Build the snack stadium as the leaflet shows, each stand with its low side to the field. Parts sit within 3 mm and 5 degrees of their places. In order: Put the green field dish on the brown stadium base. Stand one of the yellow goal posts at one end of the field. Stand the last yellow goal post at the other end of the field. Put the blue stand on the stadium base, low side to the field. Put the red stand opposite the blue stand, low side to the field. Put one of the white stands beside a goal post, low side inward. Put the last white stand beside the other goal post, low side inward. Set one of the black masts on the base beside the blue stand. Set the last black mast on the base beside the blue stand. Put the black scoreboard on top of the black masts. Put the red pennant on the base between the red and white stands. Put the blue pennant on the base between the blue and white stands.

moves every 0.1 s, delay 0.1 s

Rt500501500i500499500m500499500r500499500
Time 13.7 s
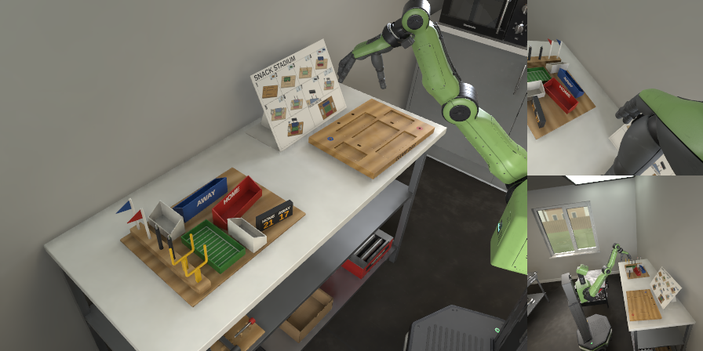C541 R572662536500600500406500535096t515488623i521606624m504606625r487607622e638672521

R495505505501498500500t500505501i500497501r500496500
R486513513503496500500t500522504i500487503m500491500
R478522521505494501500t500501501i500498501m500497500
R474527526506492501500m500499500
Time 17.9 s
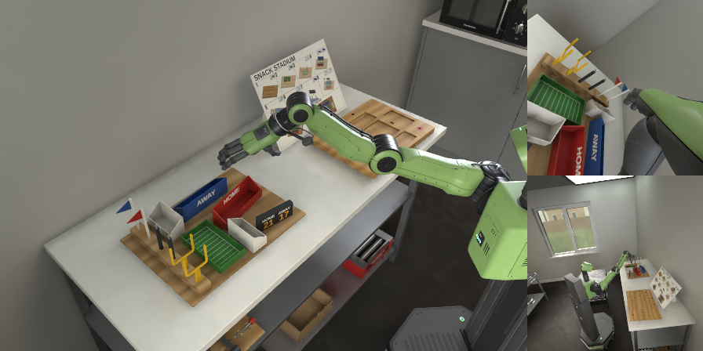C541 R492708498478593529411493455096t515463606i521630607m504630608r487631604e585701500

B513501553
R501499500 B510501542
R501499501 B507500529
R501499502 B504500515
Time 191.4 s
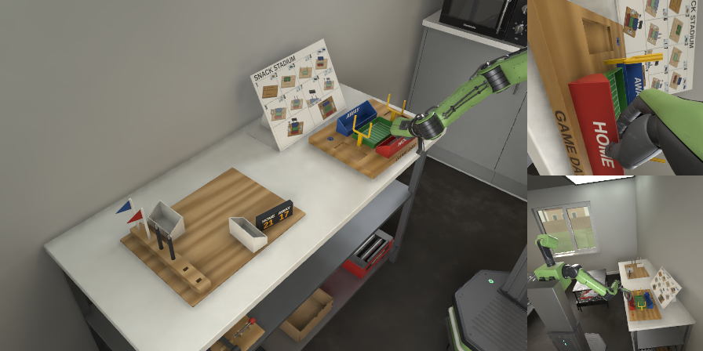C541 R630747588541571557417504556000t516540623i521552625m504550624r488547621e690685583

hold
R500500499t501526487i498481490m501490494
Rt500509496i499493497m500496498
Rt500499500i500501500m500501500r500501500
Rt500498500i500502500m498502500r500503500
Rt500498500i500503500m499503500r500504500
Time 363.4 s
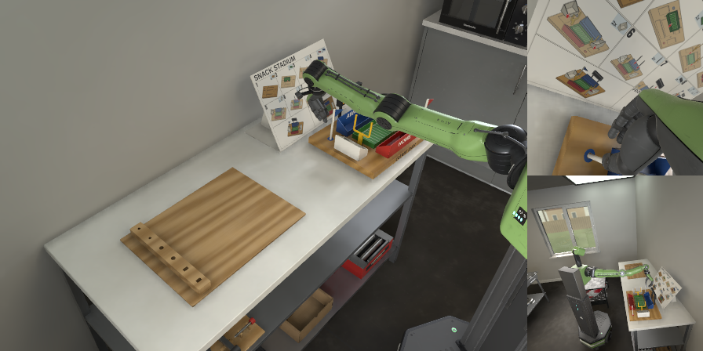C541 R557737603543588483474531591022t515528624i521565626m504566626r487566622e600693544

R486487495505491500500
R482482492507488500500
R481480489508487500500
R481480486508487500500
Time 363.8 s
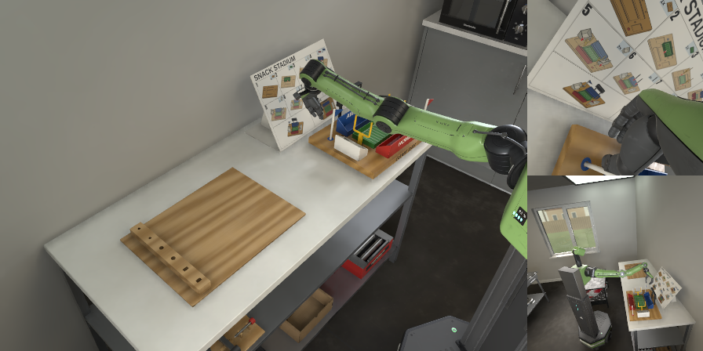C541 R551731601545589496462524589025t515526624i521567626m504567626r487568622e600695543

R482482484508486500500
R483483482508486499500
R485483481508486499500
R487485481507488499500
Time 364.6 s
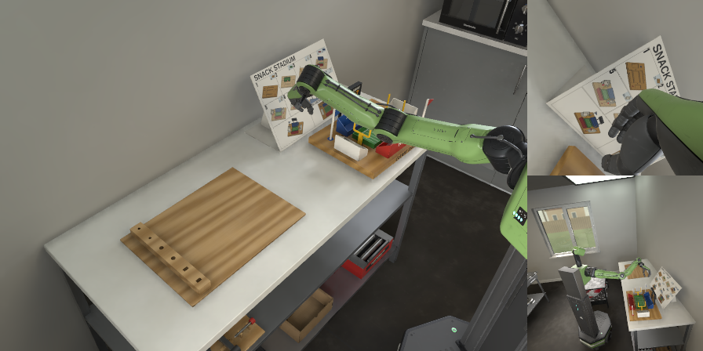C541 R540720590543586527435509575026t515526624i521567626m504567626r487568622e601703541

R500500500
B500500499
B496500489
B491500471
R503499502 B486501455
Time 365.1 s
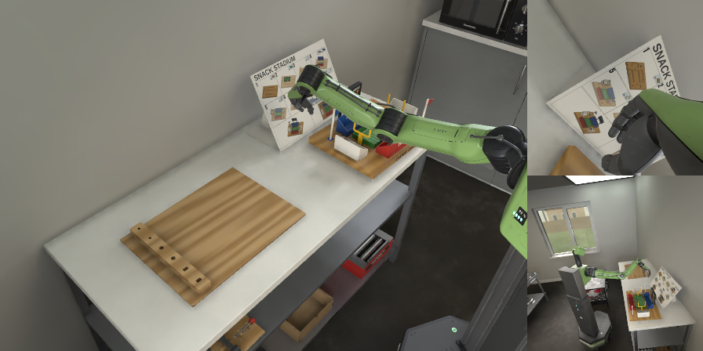C541 R541720591543586527435509576026t515526624i521567626m504567626r487568622e602703542

B484501449
R502499502 B485501455
B491500472
R497500497
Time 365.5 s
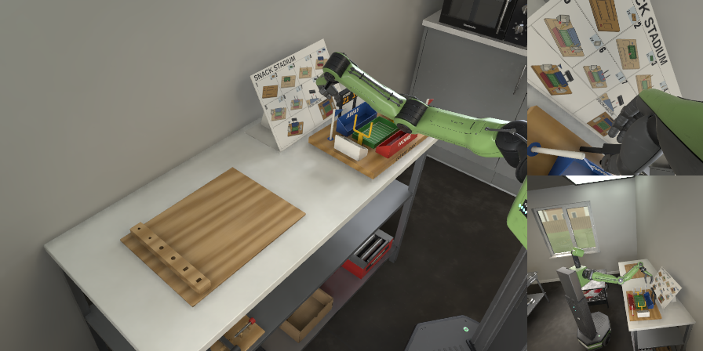C541 R569720612546586520446509584026t515526624i521567626m504567626r487568622e621703554

R496501496
hold
hold
R502499501
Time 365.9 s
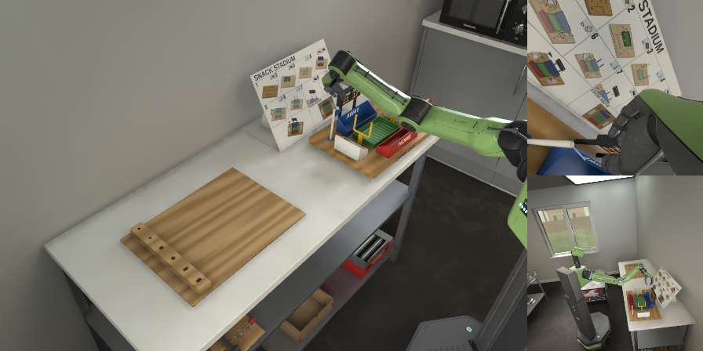C541 R571720613546586520448509585026t515526624i521567626m504567626r487568622e624703556

hold
hold
R496502494503496498500
R493504487507492497500
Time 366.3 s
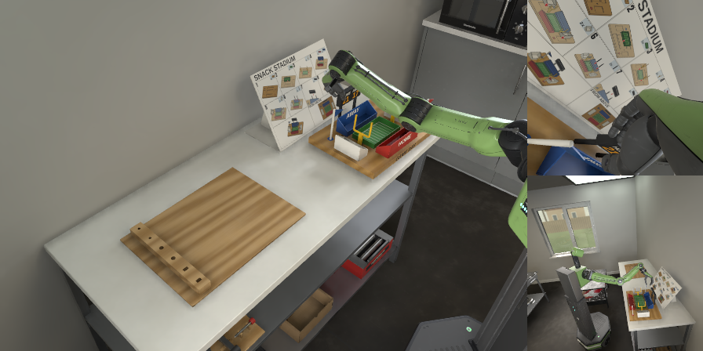C541 R571720613546586520448509585026t515526624i521567626m504567626r487568622e624703556

R491507481509489496500
R491508478510488496500
R492509479508488496500
R495508482506490497500
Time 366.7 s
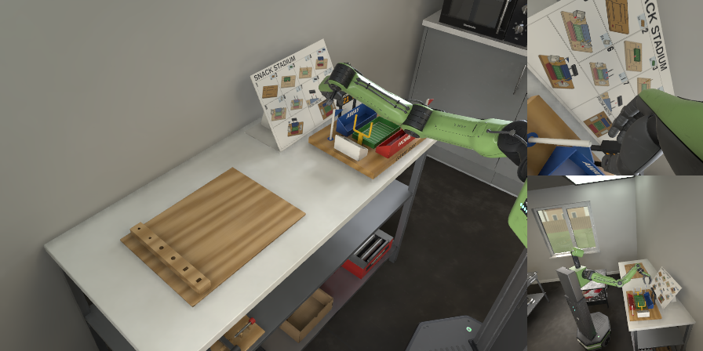C541 R568722607547580537436502577026t515526624i521567626m504567626r487568622e627710556

R497505489503495498500
hold
hold
hold
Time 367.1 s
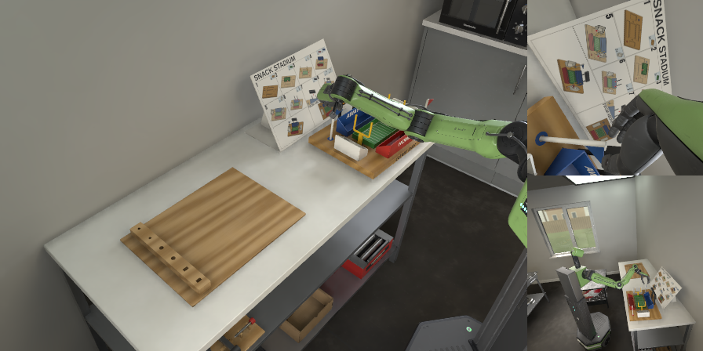C541 R567724603545577546429500571026t515526624i521567626m504567626r487568622e630714556

R503504503501500498500
R507509506502500497500
R508512508503501497500
R508511508503501497500
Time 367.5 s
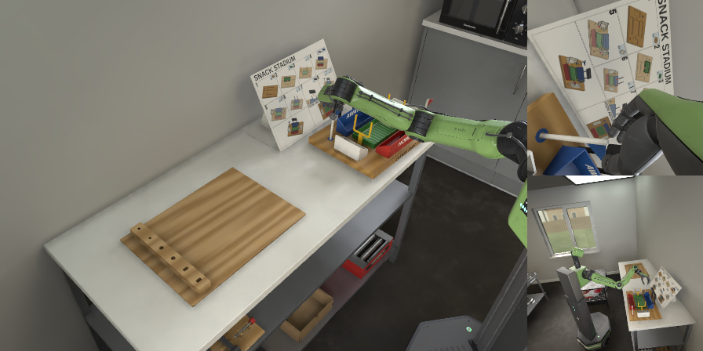C541 R568726604547575546430500571026t515526624i521567626m504567626r487568622e631714556

R508511508503501497500
R507510507
R503506505501500499500
R499502504
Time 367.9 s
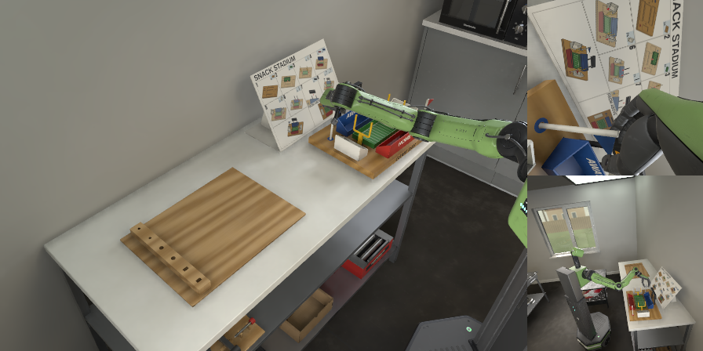C541 R571731607551571549431500572026t515526624i521567626m504567626r487568622e634715558

R497500504500499501500
R496500504
R496499503499499501500
R496499503
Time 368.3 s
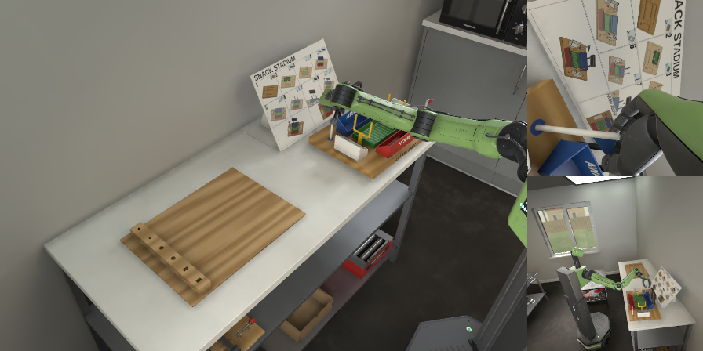C541 R570731609550572549430500571026t515526624i521567626m504567626r487568622e634715557

hold
hold
R503500496501500499500
R507500492502501499500
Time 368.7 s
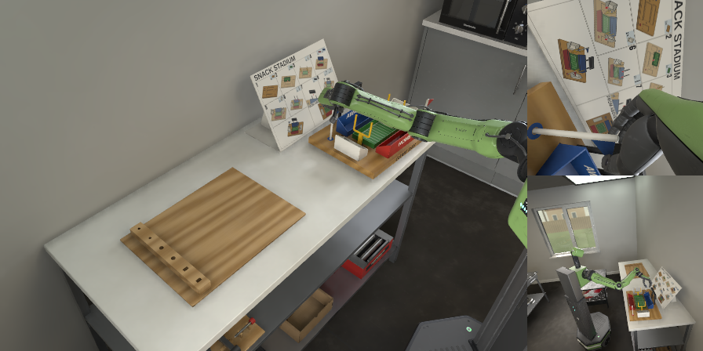C541 R569731610549572549429500571026t515526624i521567626m504567626r487568622e633714557

R509500490502502498500
R509500490501502498500
R507500492501502499500
R505500494501502499500
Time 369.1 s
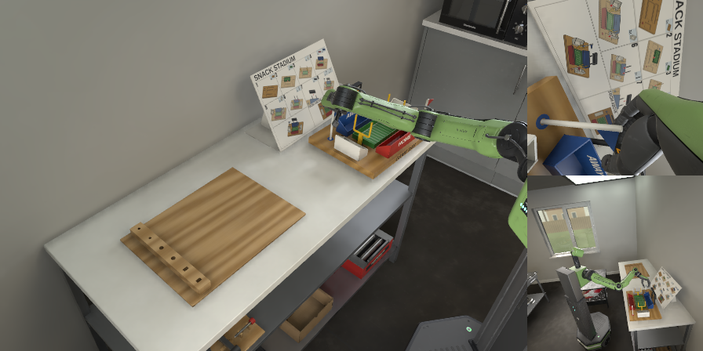C541 R573731607552570549431500572026t515526624i521567626m504567626r487568622e635715558

R503500497
hold
R499499502500500500500
R496498503499499501500
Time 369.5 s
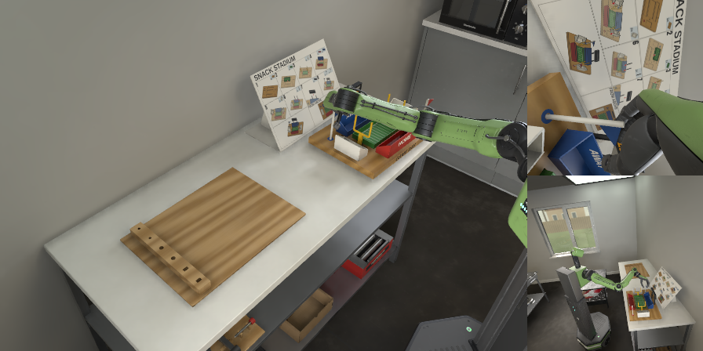C541 R574731605553569549432500573026t515526624i521567626m504567626r487568622e636715558

R492493498498498502500
R490487492498497502500
R489483488498496503500
R489483488498497503500
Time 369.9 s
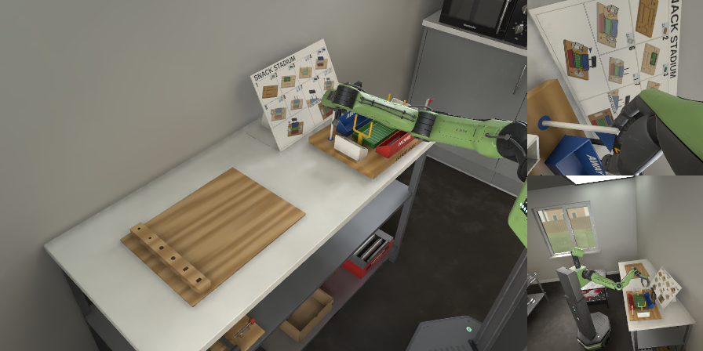C541 R571728604550571549430500571026t515526624i521567626m504567626r487568622e634715558

R493489493498498502500
hold
R500500500
hold
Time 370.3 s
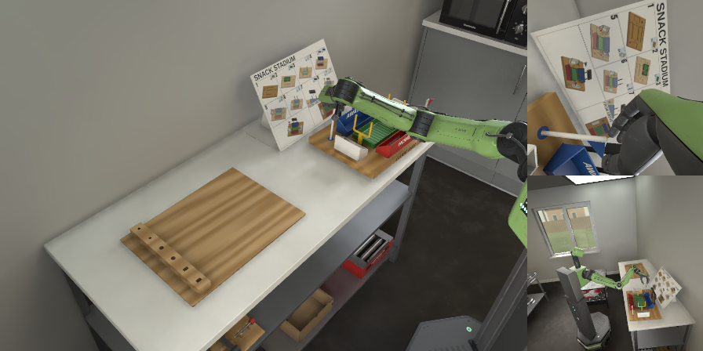C541 R568724601546574549428500569026t515526624i521567626m504567626r487568622e631714556

R501498499
R502488498502499500500
R505476496505498501500
R508467494507498502500
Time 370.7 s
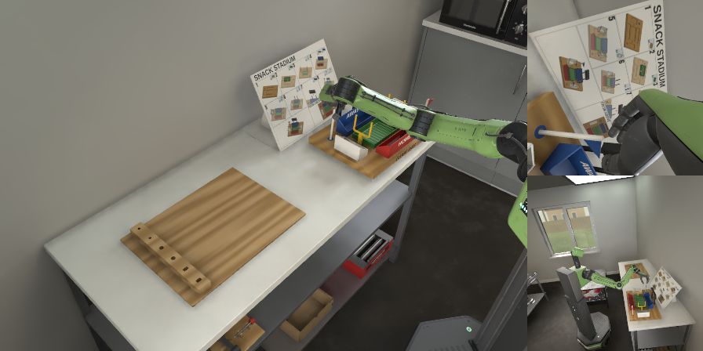C541 R569721601546573551427498568026t515526624i521567626m504567626r487568622e632714557

R509463492507498502500
R509464491507498502500
R508470491506498502500
R506483494
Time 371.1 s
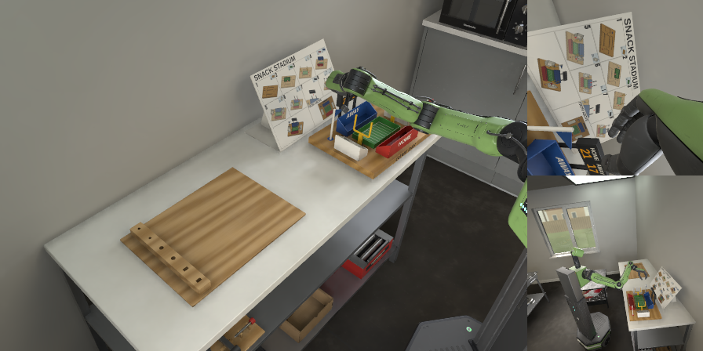C541 R572706598541569560425489565026t515526624i521567626m504567626r487568622e634709560

R503494498
hold
hold
hold
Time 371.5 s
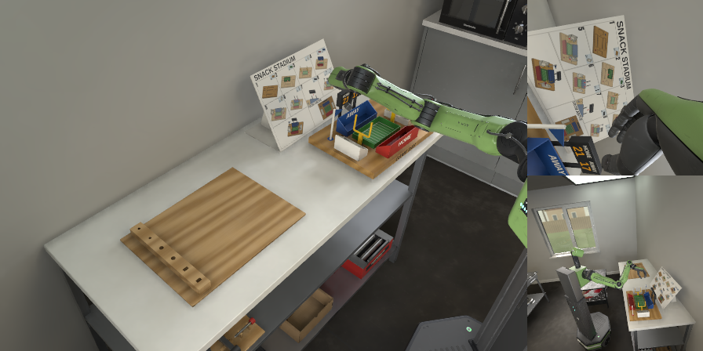C541 R573703597541568561425487565026t515526624i521567626m504567626r487568622e635707561

hold
R500500500
hold
hold
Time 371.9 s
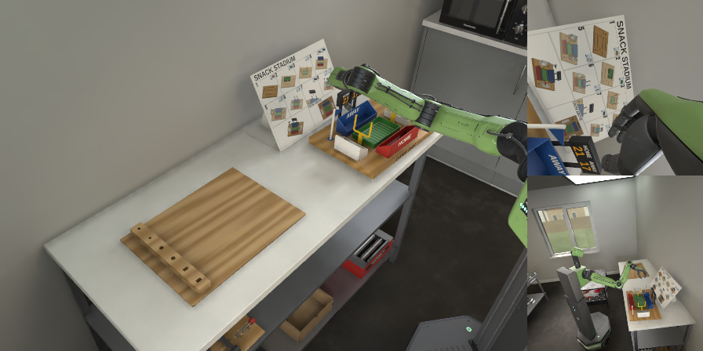C541 R573703597541568561425487565026t515526624i521567626m504567626r487568622e635707561

hold
hold
hold
hold
